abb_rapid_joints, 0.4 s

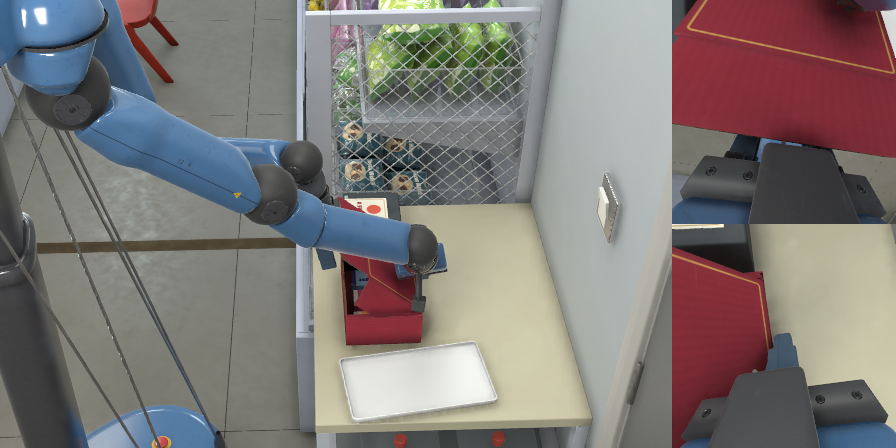R joints -6 41 21 42 -50 -103, 660 -37 80, 24 54 -80, 97 -15 19, 0. L joints -33 10 92 -5 -92 24, 473 -20 149, 19 -2 -98, -15 -99 0, 50. Torso joints 845. Base. Camera 212 -1414 1407, 15 75 -64, 98 -20 -1
T_ROB_R: MoveAbsJ [-6.2,41.3,20.8,42.0,-50.4,-102.7], vmax, fine, tool0;
T_ROB_R: g_MoveTo 0.0;
T_ROB_L: MoveAbsJ [-33.3,10.1,91.9,-4.9,-92.0,24.1], vmax, fine, tool0;
T_ROB_L: g_MoveTo 49.7;
Set_torso [845.0];
Set_base [0.0,0.0,0.0];

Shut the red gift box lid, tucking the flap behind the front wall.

T_ROB_R: MoveAbsJ [-6.2,42.4,18.3,42.9,-49.3,-103.8], vmax, fine, tool0;
T_ROB_L: MoveAbsJ [-32.5,12.0,83.4,-3.5,-88.1,23.6], vmax, fine, tool0;
Set_base [0.1,0.1,0.0];
